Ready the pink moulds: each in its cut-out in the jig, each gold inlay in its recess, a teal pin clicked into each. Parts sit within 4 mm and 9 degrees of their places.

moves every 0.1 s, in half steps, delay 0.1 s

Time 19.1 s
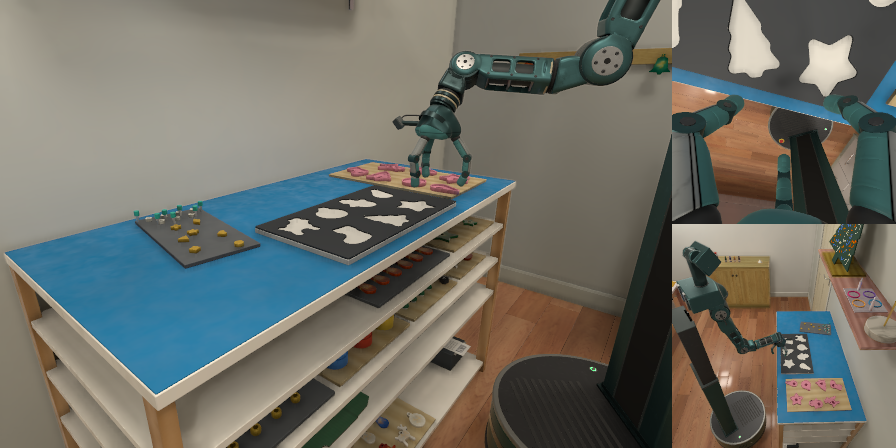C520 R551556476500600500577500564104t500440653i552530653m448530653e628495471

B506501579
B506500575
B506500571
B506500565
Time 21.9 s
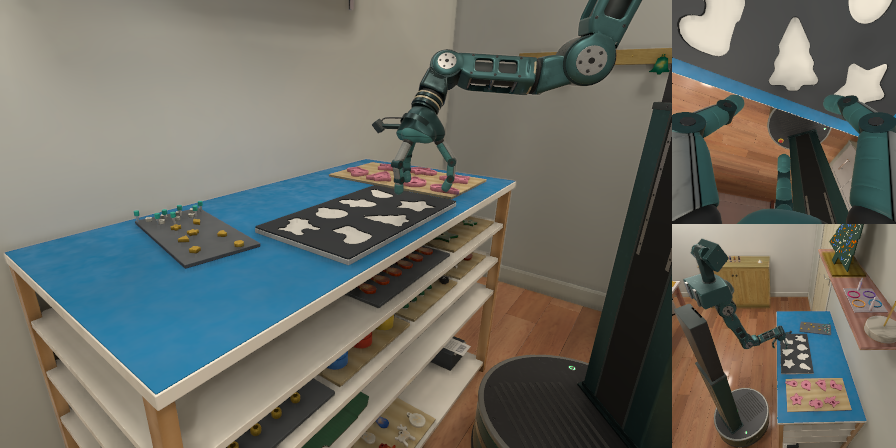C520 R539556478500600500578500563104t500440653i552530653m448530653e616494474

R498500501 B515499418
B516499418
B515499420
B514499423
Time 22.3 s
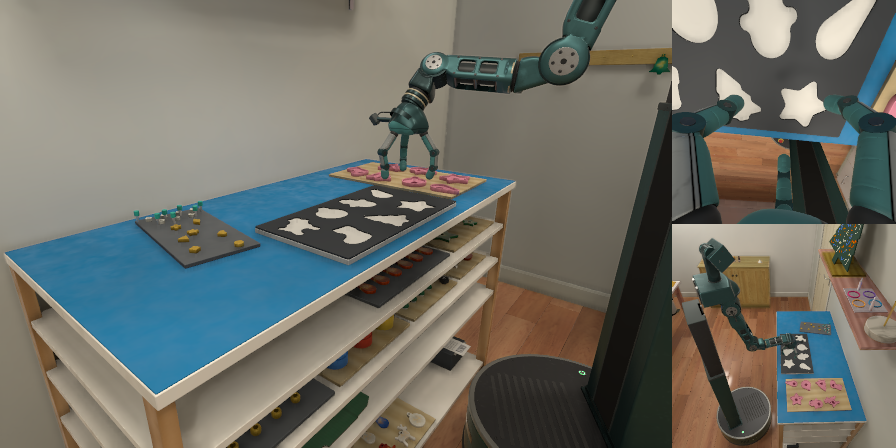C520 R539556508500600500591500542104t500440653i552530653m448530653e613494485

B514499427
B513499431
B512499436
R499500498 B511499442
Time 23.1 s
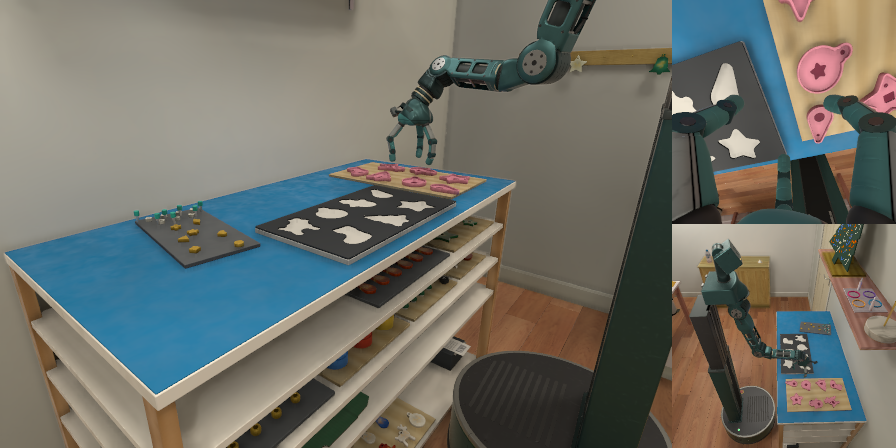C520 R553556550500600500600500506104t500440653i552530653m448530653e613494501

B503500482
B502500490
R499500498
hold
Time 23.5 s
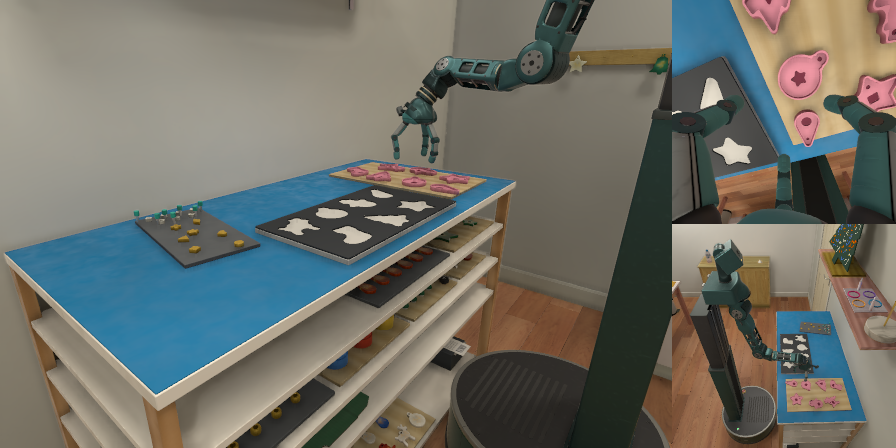C520 R555556555500600500600500501104t500440653i552530653m448530653e613494503

hold
Rt500502500
R502502499500494500500t500508500i495497500m505497500
R506504498500484500500t500513500i490494500m510494500
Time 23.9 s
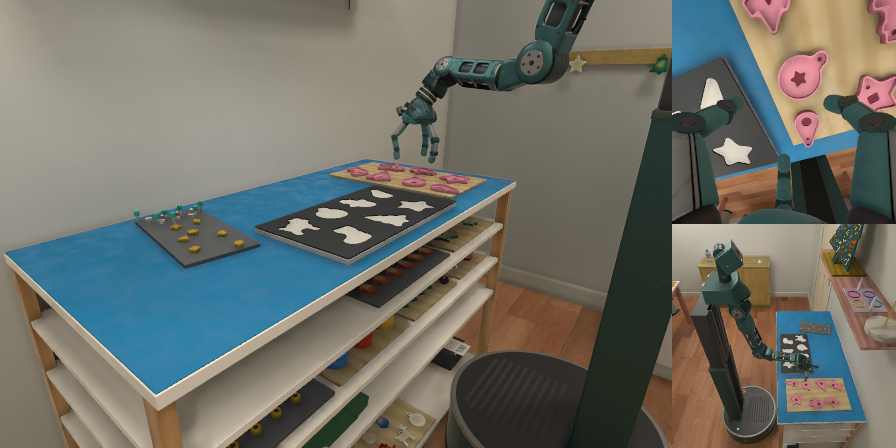C520 R555556555500600500600500502103t500441653i552530653m448530653e613494503

R512508496500470500500i490494500m510494500
R516512495500458500500i491495500m509495500
R522516493500446500500t500504500i496498500m504498500
R524516492500438500500i496498499m504498499
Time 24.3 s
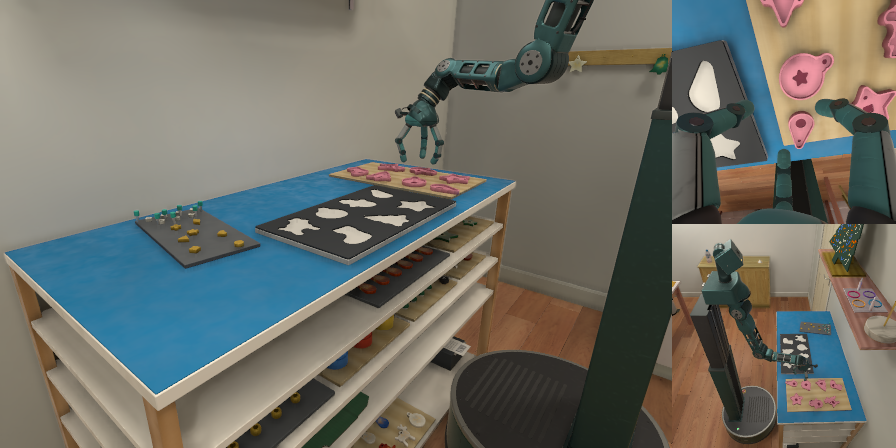C520 R558558554500600500596500527079t500453653i541524653m459524653e613494505

R525518490500436500500t500512498i486492497m514492497
R527518492500434500500t500503499i496498499m504498499
R525518490499434498500t500499500i502501501m498501501
R525518490499434498500
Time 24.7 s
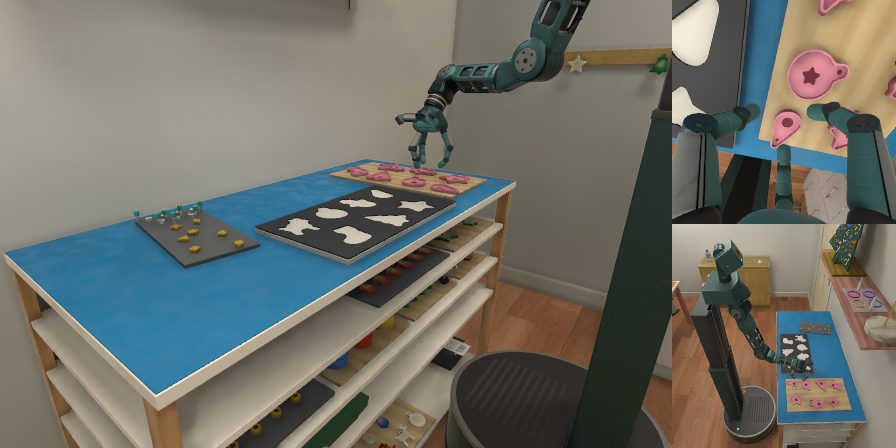C520 R564562552500600501572500569062t500460651i533519651m467519651e611492509

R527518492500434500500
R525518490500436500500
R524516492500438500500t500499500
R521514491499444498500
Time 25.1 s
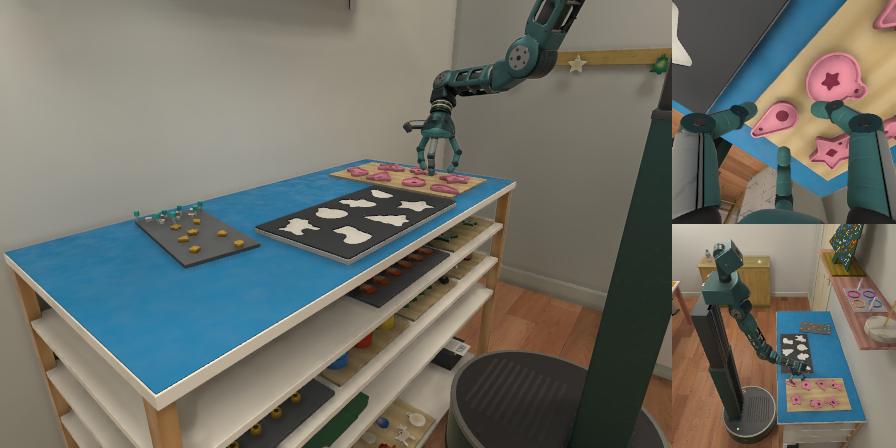C520 R569566549500600500531500595073t500456652i539522653m461522653e609491513

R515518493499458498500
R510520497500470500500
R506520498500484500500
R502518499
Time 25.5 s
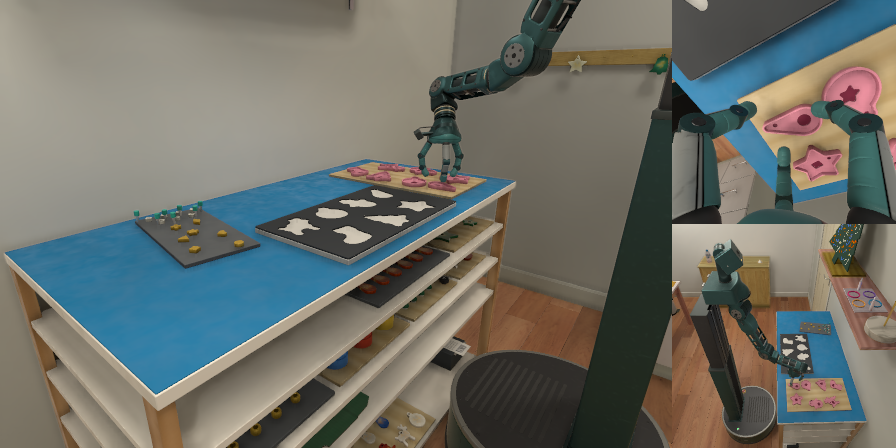C520 R573570548500600500502500600073t500455652i539522653m461522653e607490514

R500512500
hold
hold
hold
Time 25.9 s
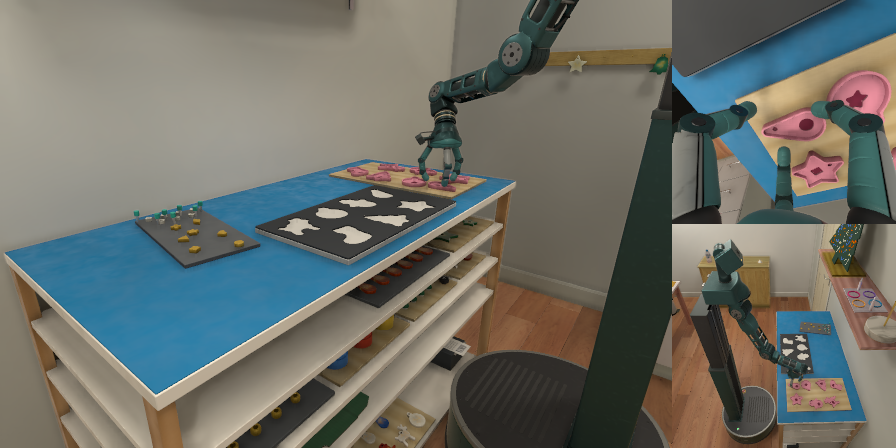C520 R573572548500600500502500600073t500455652i539522653m461522653e607490515

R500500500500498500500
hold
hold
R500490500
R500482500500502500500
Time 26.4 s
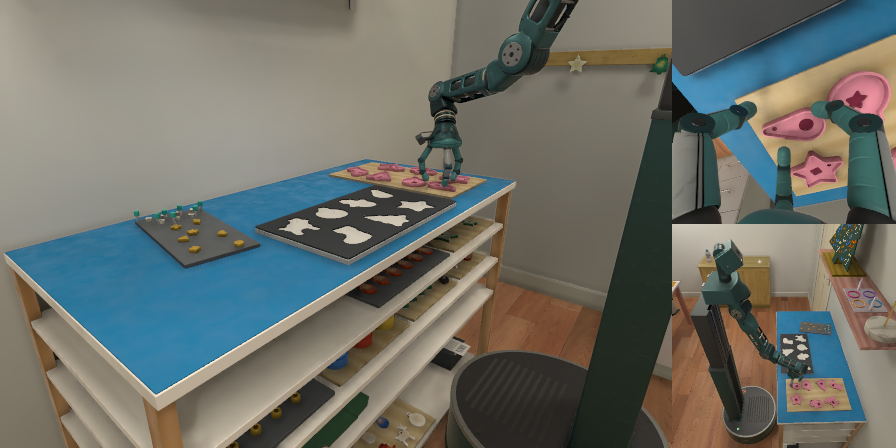C520 R573572548500600500501500600073t500455652i539522653m461522653e607490515

R500482500500504500500
R500484503500508500500
R502490509500520500500
R501496514500532500500
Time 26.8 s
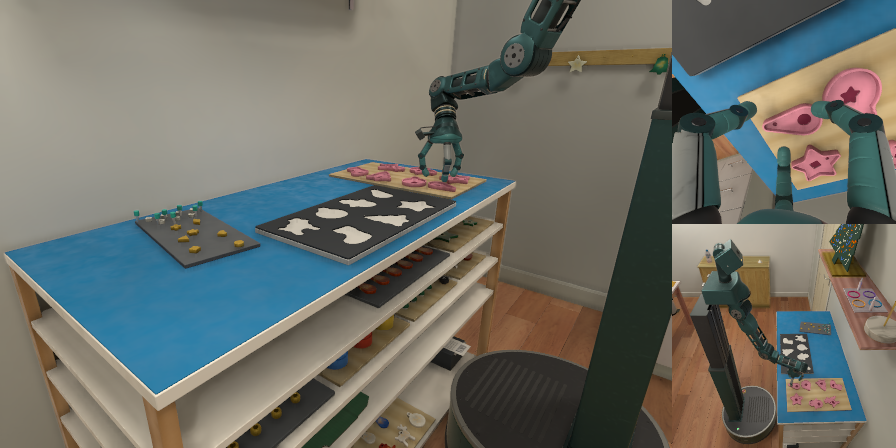C520 R573568549500600500506500600073t500455652i539522653m461522653e608490514

R502500522500546500500
R502500526500556500500
R502500526500556500500
R500502523500550500500
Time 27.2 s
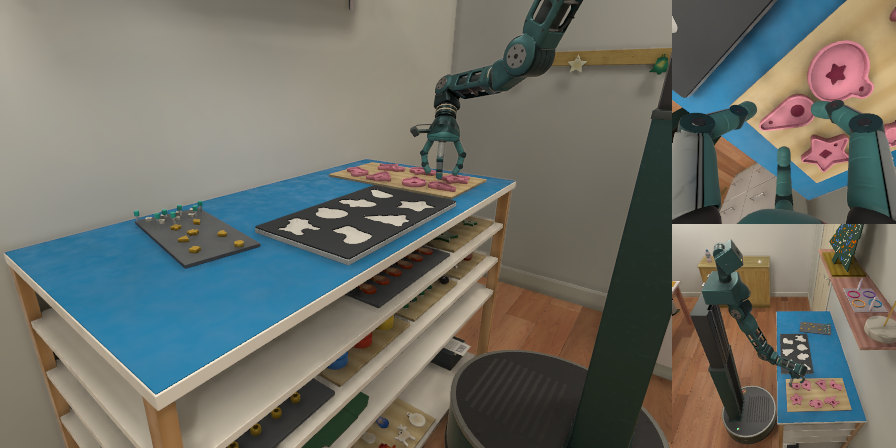C520 R573568553500600500541500591073t500455652i539522653m461522653e611491515

R501508517500538500500
R501516512501526502500
R501518507501514502500
R500516503
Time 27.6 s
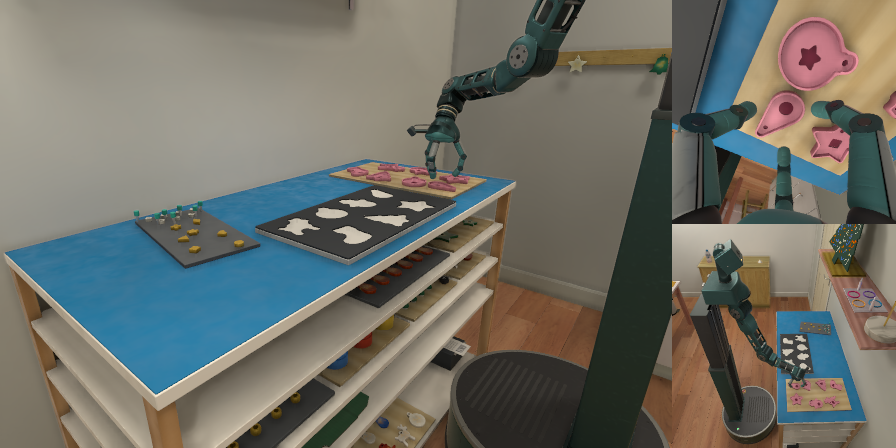C520 R573570557500600500563500578073t500455652i539522653m461522653e612491515

R498510501502500499500
hold
R502500499500500500500
hold
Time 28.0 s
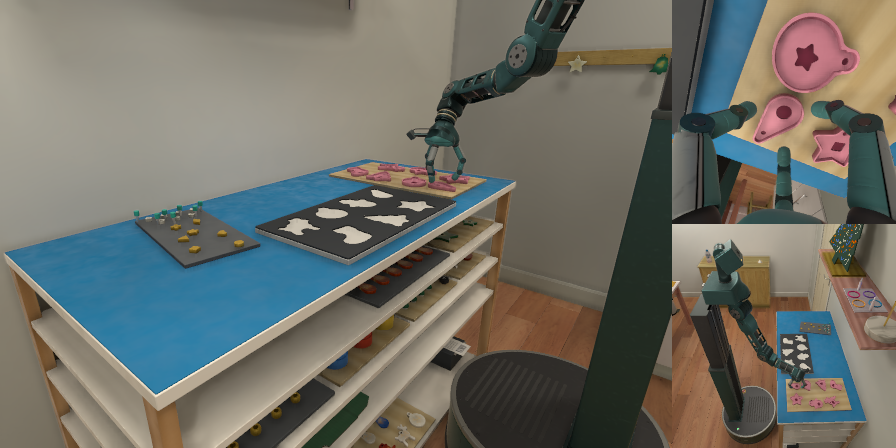C520 R573572557500600500564500577073t500455652i539522653m461522653e612490516

R500500500
hold
hold
R500504500
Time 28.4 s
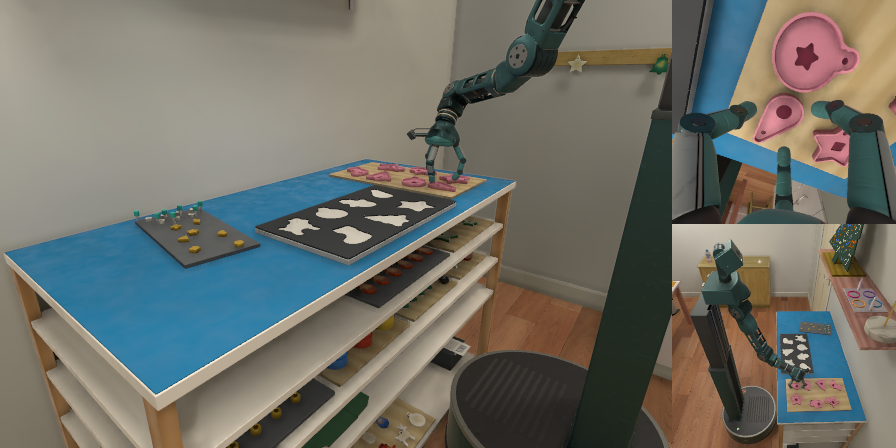C520 R573572557500600500564500577073t500455652i539522653m461522653e612490516

R500512500
R500520500
R502526499
R500522500
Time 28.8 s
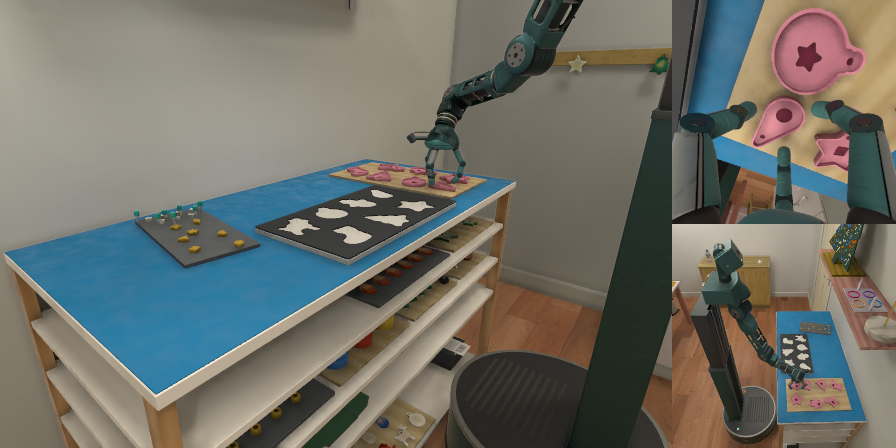C520 R574576557500600500564500577073t500455652i539522653m461522653e611490517

R500516500
R500508500
R502506499
hold
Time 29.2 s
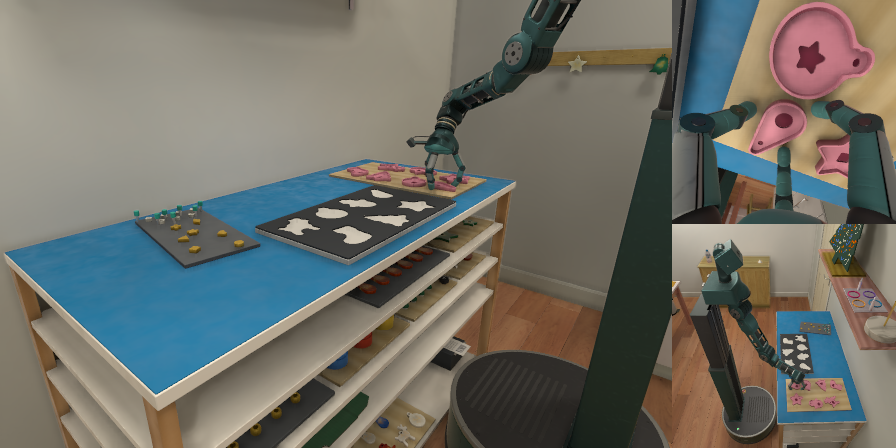C520 R573578557500600500564500577073t500455652i539522653m461522652e610489519

hold
R500502500
R500498500t500502500i498499500m502499500
Rt500505500i496497500m504497500
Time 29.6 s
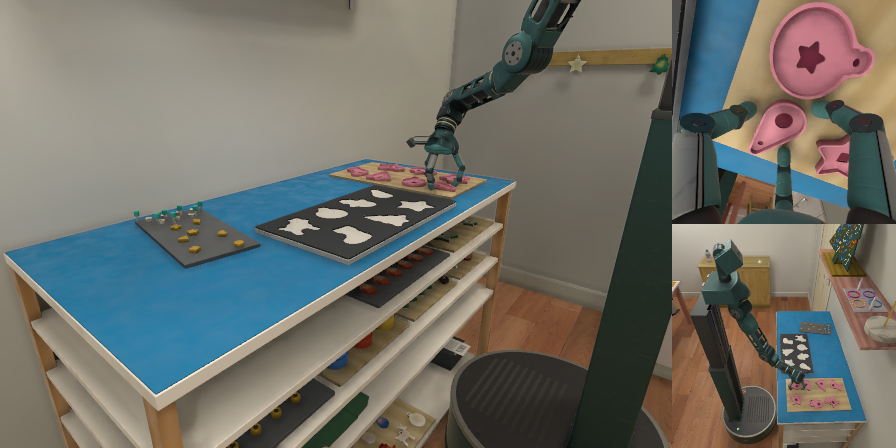C520 R573578557500600500564500577073t500455652i539522653m461522653e610489518

hold
Rt500505500i496497500m504497500
Rt500505500i495497500m504497500
Rt500505500m504497500
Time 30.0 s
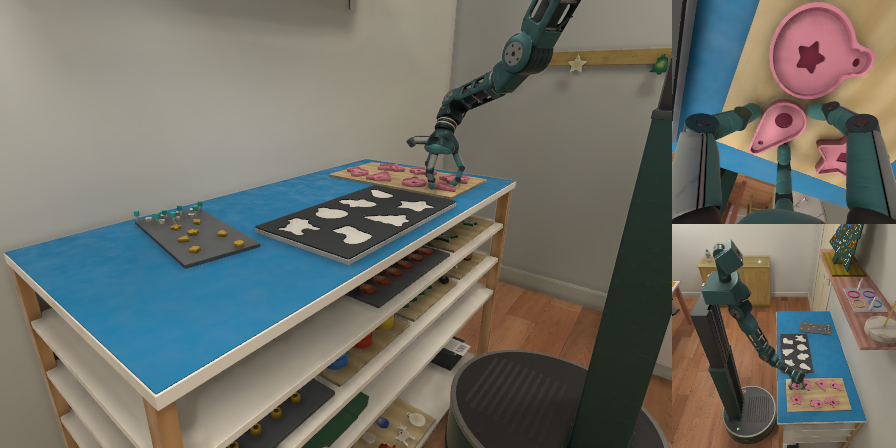C520 R573578557500600500564500577061t500462652i534519653m466520653e610489519

Rt500505500i495497500m505497500
Rt500505500i495497500m504497500
Rt500499500i500500499m505497500
Rt500503499i496498499m504498499
Rt500506498i492495497m507496497
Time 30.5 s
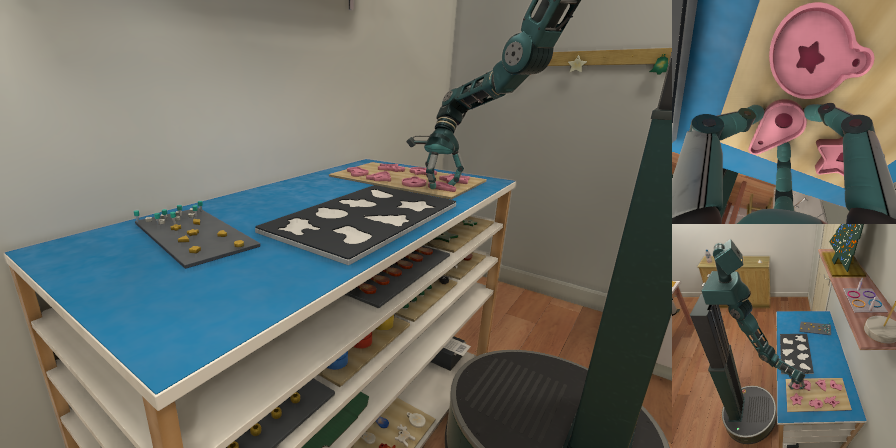C520 R573578557500600500564500577055t500464653i532518653m470517653e610489519

Rt500508498
hold
hold
R500490500i493495498
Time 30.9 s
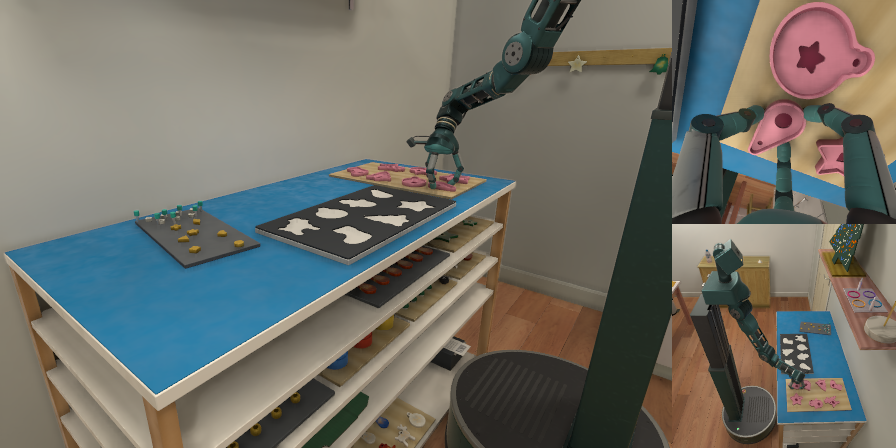C520 R573578557500600500564500577052t500465652i530517652m471517652e610489519

R499480498
R500468497
R500458500
R500462500
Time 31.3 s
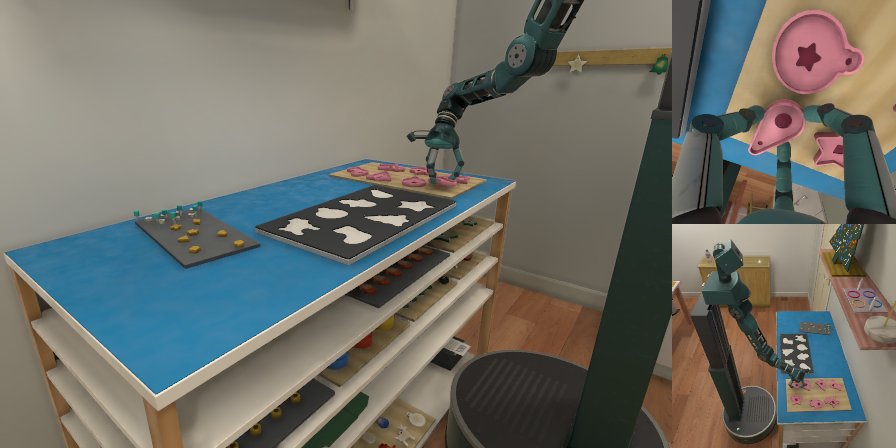C520 R573571557500600500564500577052t500465652i530517652m471517652e612491515

R500474500
R500488500
hold
Ri494495498
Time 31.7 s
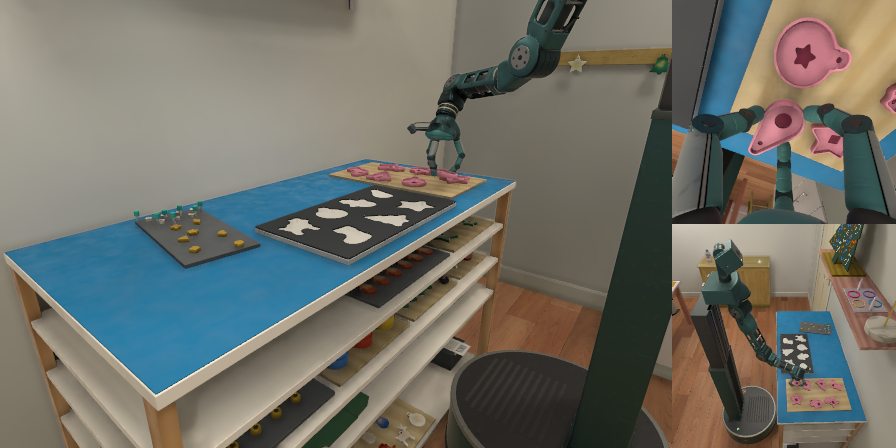C520 R573568557500600500564500577052t500465652i530517652m471517652e613491514

Ri494495498
Ri494495498m505496499
R500498500i494495498m505496499
Ri494495498e502514496
Ri494495498m505496498e502526493
Ri494495498m505496498e504532492
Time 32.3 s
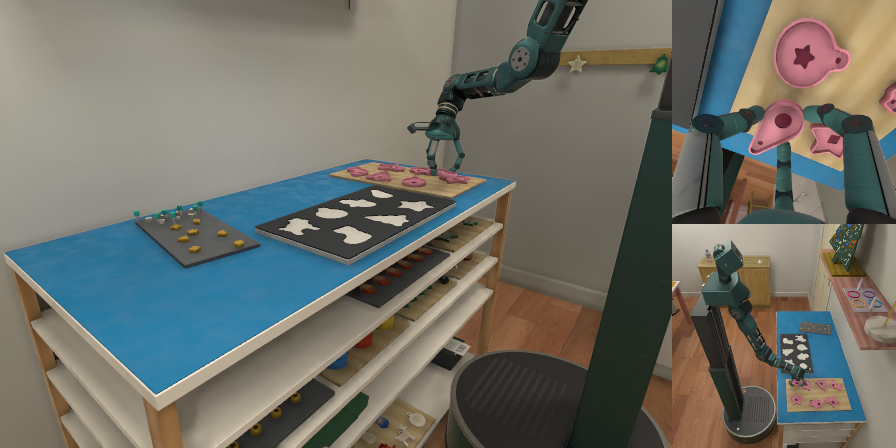C520 R573568557500600500564500577052t500465652i530517652m471517652e613494513

Ri495494498m505496498e502536493
Ri495494498m505496498e504540495
Ri495494498m505496498e504540495
Ri495494498m505496498e502540496
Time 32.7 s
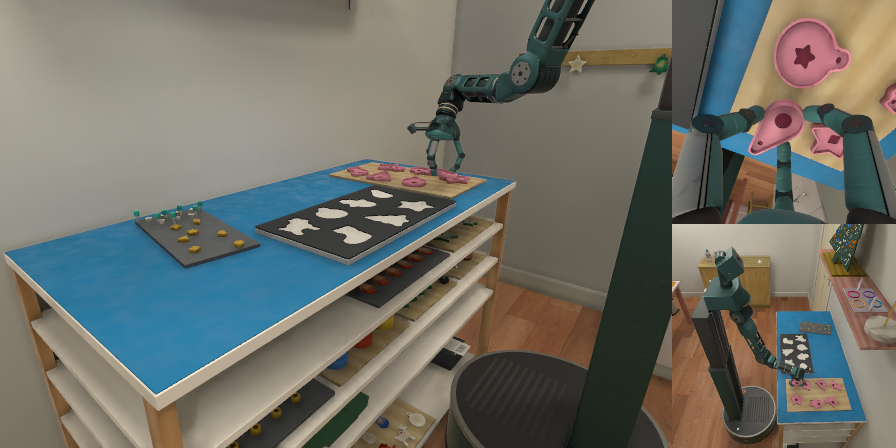C520 R573568557500600500564500577051t500465652i530517652m471517652e614502512

Ri495494498m504496499e500538497
Ri495494498m504496499e502534499
R500500500i495494498m504496499e500528500
R500502500i495494499m505496499e500522500
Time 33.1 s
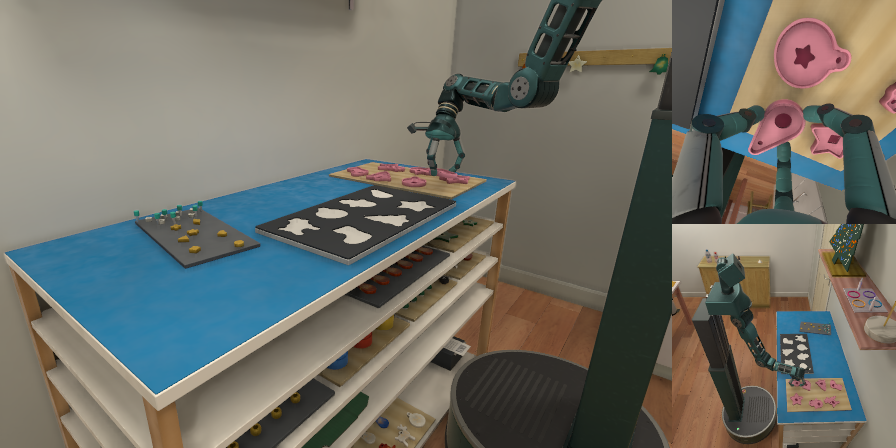C520 R573568557500600500564500577051t500465652i529517652m471517652e614510511

Ri495494499m504496499e500514500
Ri495494498m504496498
Ri495494498m504496498
Ri495494498m504496498
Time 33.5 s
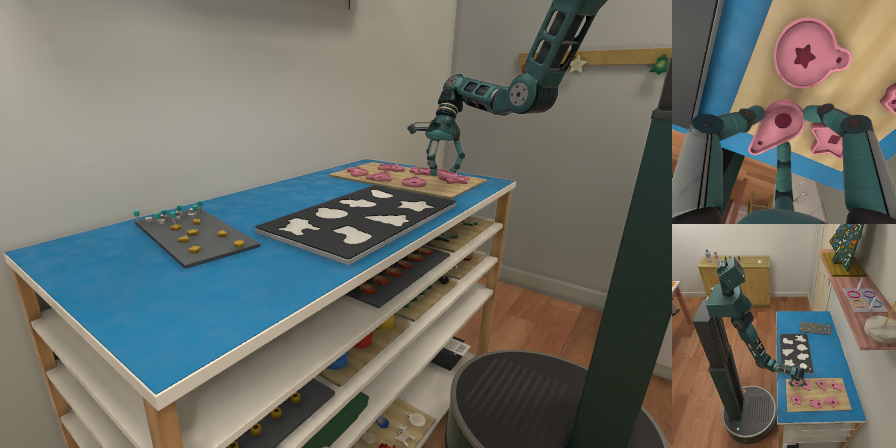C520 R573568557500600500564500577051t500465652i529517652m471517652e614511511

Rt500507498i495494498m504496499
Ri495494498m504496499
R500498500501500502500i495494498m504496499
R498492497512494509500i495494498m504495499
R494486492522484516500t500506498i495494498m504495499
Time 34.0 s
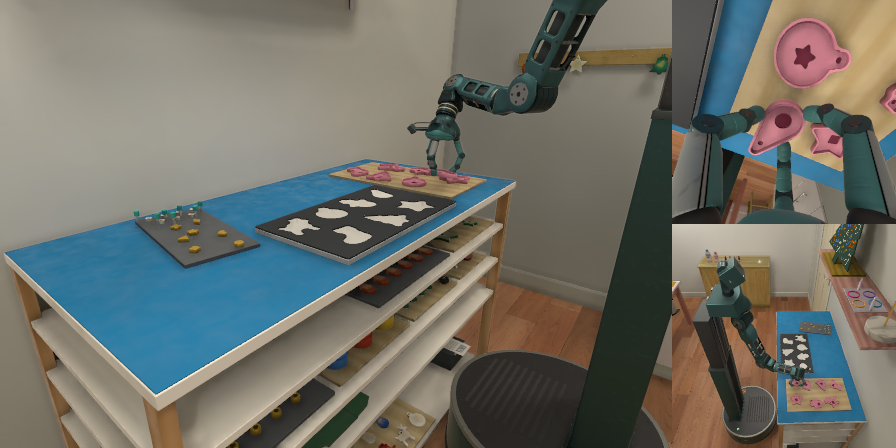C520 R573567557499600501563500577051t500466652i529517652m471517652e615512510

R485484487529470518500i495494498m504495499
R478484482531458517500i495494498m504495498
R471484479533448513500i495494498m504495498
R466486478533440510500i496494498m504495498
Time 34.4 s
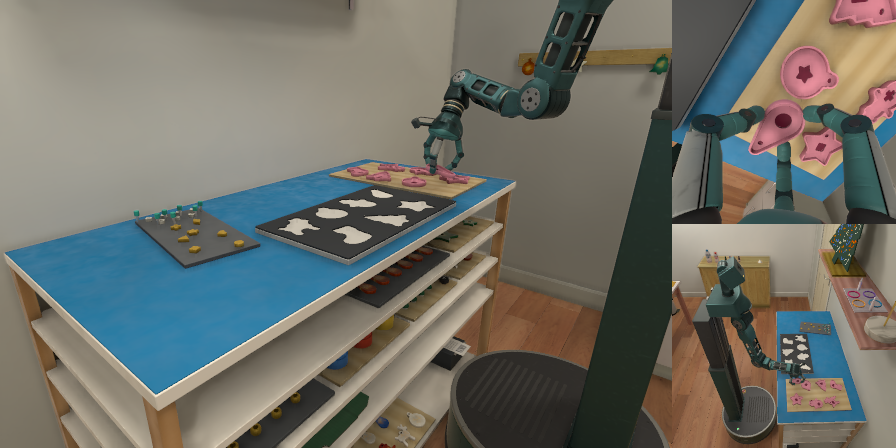C520 R569564554483596520543488590051t500466652i529517652m471517652e618515500

R463488478532436506500i496494498m504495499
R464488477532438503500i496494498m503495499
R464490477533440500500i496494498m503495499
R464492477533440497500i496494499m504495499
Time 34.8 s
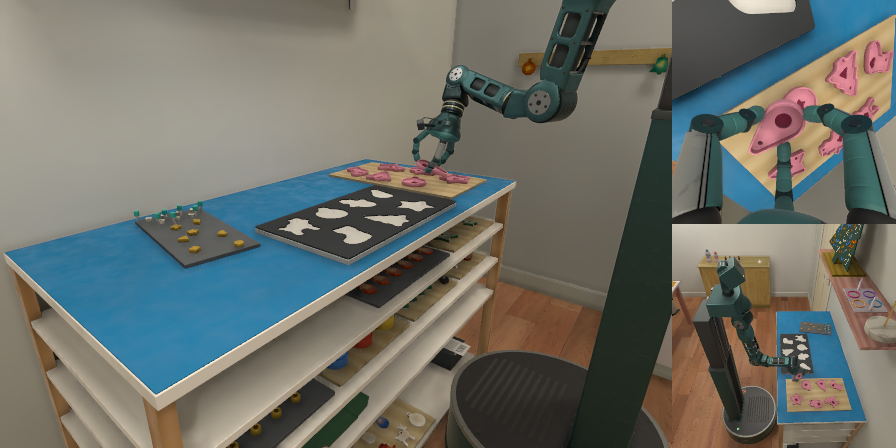C520 R561561550467589533500465594051t500466652i529517652m471517652e619516496

R463494478531440494500i496494499m504495499
R463494478529442492500i496494499m504495499
R461494479530444490500t500507498i495494498m503495498
R463498481529444488500i495494498m503495498
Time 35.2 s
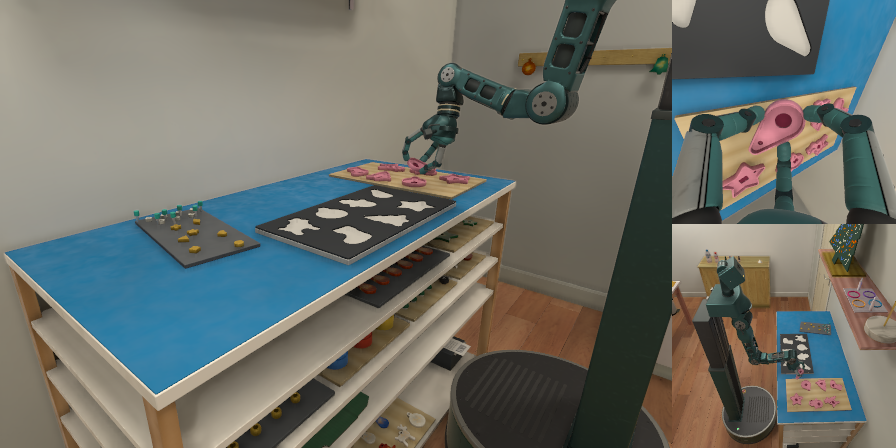C520 R553559545456583536459447574051t500466652i530517652m471517652e617516494

R461500479528444484500i496494498m503495498
R463500478525444480500t500506499i496494499m503495499
R463502478523444477500i496494498m503495499
R461502479522444476500i496494498m503495499
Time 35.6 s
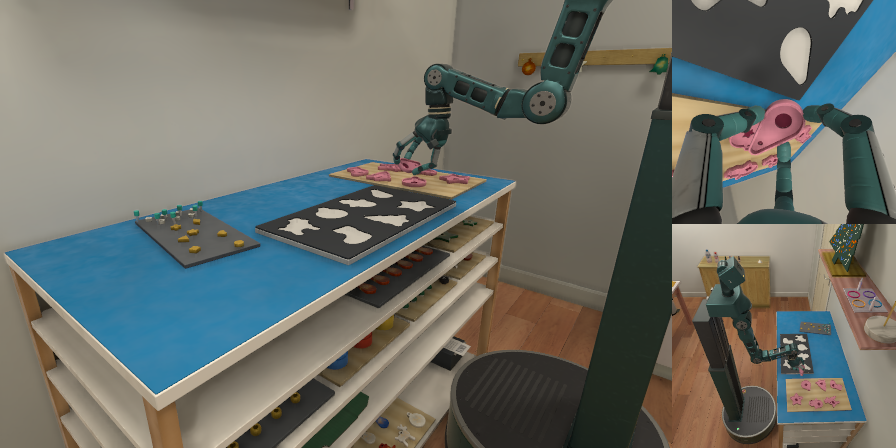C520 R544559541452582532427443538051t500466652i530517652m471517652e612515494

R461504479519442475500t500507498i496494498m503495499
R461506479516442472500i496494499m503495499
R461510479513442467500i496494499m503495499
R460512481508440461500t500506498i496494499m503495499
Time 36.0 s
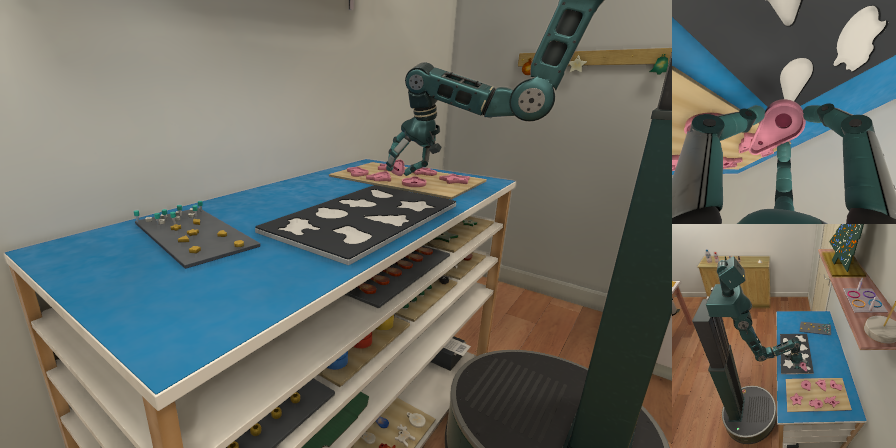C520 R536561536457587524410457494051t500466652i530517652m471517652e603512495

R461514482502442460500i495494498m503495499
R464516483499446463500i495494498m503495499
R472522486495458464500i495494498m503495499
R481526492490470465500i496494498m503495499
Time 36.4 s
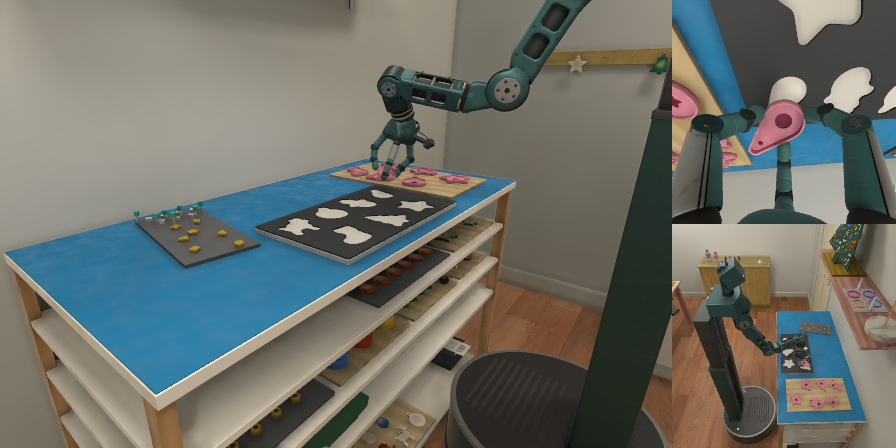C520 R528564532477597511412484456051t500466652i530517652m471517652e587506498

R488530497488484469500i496494498m503495499
R494532499488494471500i496494498m503495498
R498522501491500482500i496494499m503495499
Ri496494499m503495499
